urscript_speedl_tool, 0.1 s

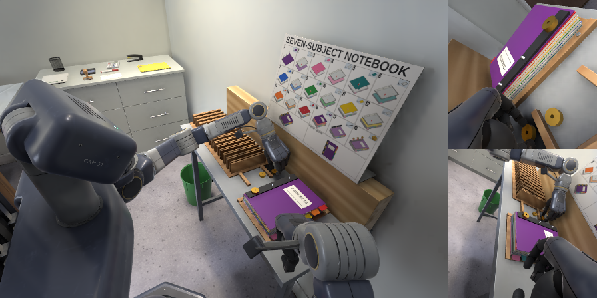R 127 479 264, 0 100 0, -1 0 100, 19, tips 17 24 106, 17 70 108, 6 44 74, -10 41 66, -21 39 60. L 193 579 643, 19 98 8, -42 0 91, 10, tips 15 -28 124, 15 -63 125, 7 -44 71, -10 -40 63, -21 -39 57. Base. Camera 594, 0 60 80, 100 1 0

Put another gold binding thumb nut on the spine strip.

speedl(in_tool([0.000, 0.000, 0.000, 0.00, 0.00, 0.00]), a=5) # right
rq_move(206) # right
set_thumb([0.000, 0.000, 0.000]) # right
set_index([0.000, 0.000, 0.000]) # right
set_middle([0.000, 0.000, 0.000]) # right
set_ring([0.000, 0.000, 0.000]) # right
set_little([0.000, 0.000, 0.000]) # right
speedl(in_tool([-0.005, -0.005, -0.030, -0.01, 0.00, -0.04]), a=5) # left
rq_move(255) # left
set_thumb([0.000, 0.000, 0.000]) # left
set_index([0.000, 0.000, 0.000]) # left
set_middle([0.000, 0.000, 0.000]) # left
set_ring([0.000, 0.000, 0.000]) # left
set_little([0.000, 0.000, 0.000]) # left
set_base([0.000, 0.000, 0.00])
